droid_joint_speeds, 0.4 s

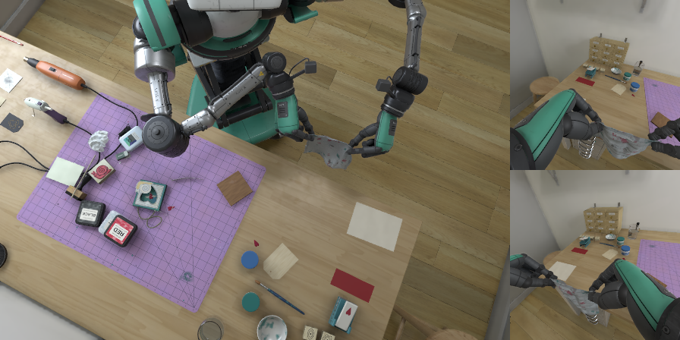R joints 102 19 -76 124 36 -107 142, 505 69 179, 43 52 -74, 77 -64 0, 0, tips 13 39 125, 17 53 126, 7 45 63, -10 43 56, -22 42 51. L joints 114 69 -89 106 111 -45 35, 587 155 174, -12 -65 -75, -99 17 1, 0, tips 15 -37 126, 17 -49 125, 6 -45 63, -10 -43 56, -22 -42 51. Torso joints 112. Camera 761 -202 1046, -25 10 -96, 39 92 0

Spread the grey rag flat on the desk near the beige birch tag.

[-0.11, 0.03, -0.13, 0.02, -0.15, 0.08, 0.05, 1.00, 0.000, 0.000, 0.000, 0.000, 0.000, 0.000, 0.000, 0.000, 0.000, 0.000, 0.000, 0.000, 0.000, 0.000, 0.000, -0.13, 0.00, -0.03, 0.01, -0.04, 0.13, -0.06, 1.00, 0.000, 0.000, 0.000, 0.000, 0.000, 0.000, 0.000, 0.000, 0.000, 0.000, 0.000, 0.000, 0.000, 0.000, 0.000, 0.000]
